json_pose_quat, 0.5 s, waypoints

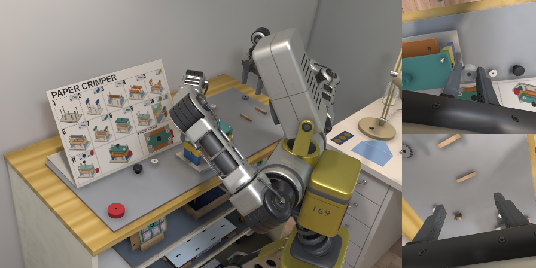R 359 -517 169, 0 0 -100, -86 51 0, 80. L 417 -88 150, 0 1 -100, 65 76 1, 23. Base. Camera -96 1053 1016, 31 -77 -56, -89 -44 10
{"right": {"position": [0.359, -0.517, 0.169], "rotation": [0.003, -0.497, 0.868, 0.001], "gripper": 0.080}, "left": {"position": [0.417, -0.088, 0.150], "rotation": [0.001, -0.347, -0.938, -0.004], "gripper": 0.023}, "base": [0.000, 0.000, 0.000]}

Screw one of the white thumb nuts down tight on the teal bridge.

{"right": {"position": [0.359, -0.517, 0.168]}, "left": {"position": [0.386, -0.124, 0.166], "rotation": [0.002, -0.274, -0.962, -0.001], "gripper": 0.000}}
